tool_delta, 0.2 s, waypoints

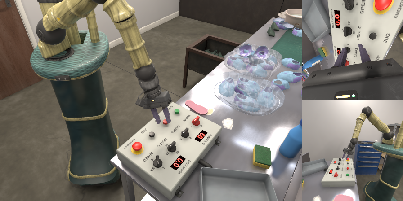R 42 646 635, 31 91 -28, -86 39 32, 37. Camera 1606, -1 65 76, 100 1 0

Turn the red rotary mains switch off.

R465477504500504509508
